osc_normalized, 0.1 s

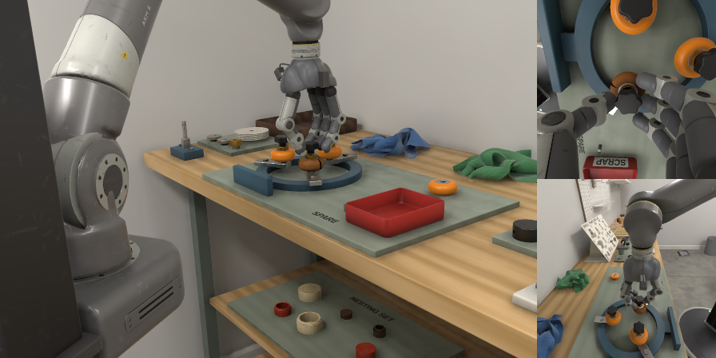R 680 -67 105, 0 0 -100, 85 -52 0, 29, tips 0 -25 175, 30 20 177, 0 27 179, -30 20 177. Base. Camera -459 -531 390, 86 43 -28, 43 -90 -6

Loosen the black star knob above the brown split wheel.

[0.000, -0.008, 0.005, -0.001, -0.003, 0.324, 0.81, 0.000, 0.000, 0.000, 0.000, 0.000, 0.000, 0.000, 0.000, 0.000, 0.000, 0.000, 0.000, 0.000, 0.000, 0.000]
